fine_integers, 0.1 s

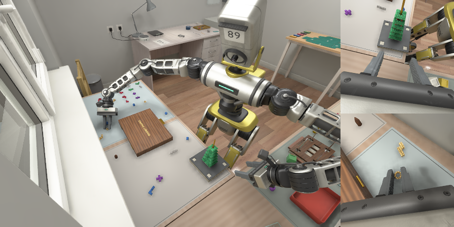R 512 -501 18, 51 49 -71, 69 -72 0, 17. L 306 233 156, -14 -69 -71, -98 20 0, 60. Base. Camera 763 273 759, -54 -52 -66, -69 72 0
51193,-50055,1760,-24735,-9986,-10256,1708,30639,23334,15635,15586,-19059,6423,5993,0,0,0

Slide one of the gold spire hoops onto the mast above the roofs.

51159,-49966,3850,-24740,-9985,-10245,1050,30627,23340,15620,15584,-19060,6424,5993,3,-1,-2
